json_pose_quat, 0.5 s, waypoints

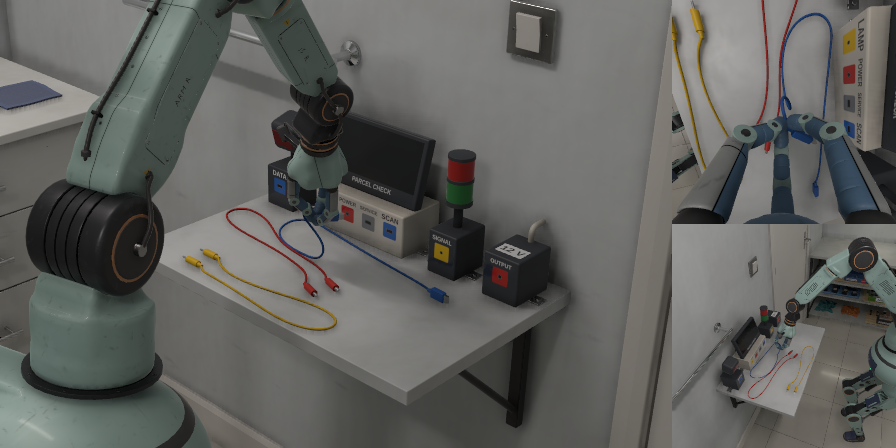R 539 39 884, 27 20 -94, 63 -78 1, 0, tips 0 -3 147, 9 7 146, -9 1 145. Base. Camera -916 -806 1666, 79 44 -43, 49 -87 1
{"arm": {"position": [0.539, 0.039, 0.884], "rotation": [0.050, -0.930, -0.328, -0.161], "gripper": 0.000, "thumb": [0.000, -0.003, 0.147], "index": [0.009, 0.007, 0.146], "middle": [-0.009, 0.001, 0.145]}, "base": [0.000, 0.000, 0.000]}

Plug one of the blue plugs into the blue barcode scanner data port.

{"arm": {"position": [0.559, 0.099, 0.889], "rotation": [0.126, -0.854, -0.423, -0.277], "gripper": 0.007, "thumb": [0.000, 0.013, 0.137], "index": [-0.010, -0.006, 0.133], "middle": [0.010, -0.006, 0.133]}}
